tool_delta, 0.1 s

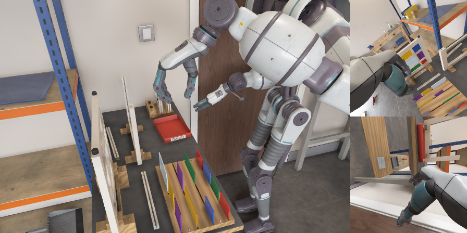R 160 793 1412, -45 69 57, -78 1 -62, 119, tips 21 -14 152, 30 130 154, 6 130 154. L -6 343 682, 0 100 0, 99 0 15, 37, tips 22 -29 154, 30 -86 155, 6 -86 155. Base. Camera 774, -2 53 85, 100 4 0

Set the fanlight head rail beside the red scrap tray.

R500500500500500500500t500500500i500500500m500500500 L516488496500500499486t501486496i500513497m500507498 B500500500
